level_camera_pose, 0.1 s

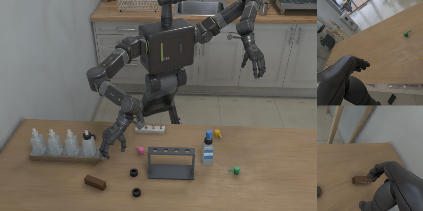R -207 964 1027, 0 100 0, -86 0 -51, 56, tips 15 11 124, 24 82 125, 6 82 126, -10 40 66, -21 39 59. L 450 827 1472, 0 100 0, -40 0 92, 96, tips 15 12 123, 21 -106 124, 4 -106 125, -13 -107 122, -28 -104 102. Base. Camera 2014, -1 57 82, 100 2 0
R448741507500600500414500449056t500500500i500500500m500500500r500500500l500500500 L612707618500600500460500592096t500500500i500500500m500500500r500500500l500500500 B500500500

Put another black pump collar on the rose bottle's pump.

Ri501500500 B494483557
